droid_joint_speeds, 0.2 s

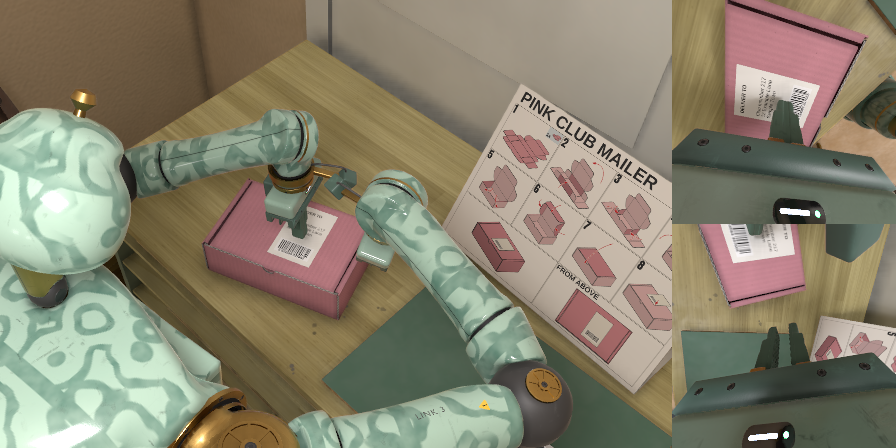R joints 82 38 -79 111 93 -90 -6, 501 -91 172, 35 27 -90, 89 21 40, 15. L joints 60 13 -53 90 108 -141 37, 484 58 104, 2 -5 -100, -97 -24 -1, 0. Torso joints 383. Base. Camera -123 -482 1118, 50 38 -78, 61 -79 0

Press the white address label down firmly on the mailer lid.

[0.00, 0.00, 0.00, -0.02, 0.00, 0.01, -0.02, 0.86, 0.01, 0.12, -0.26, 0.21, -0.05, 0.28, 0.05, 1.00, -0.001, 0.000, 0.000, 0.00]
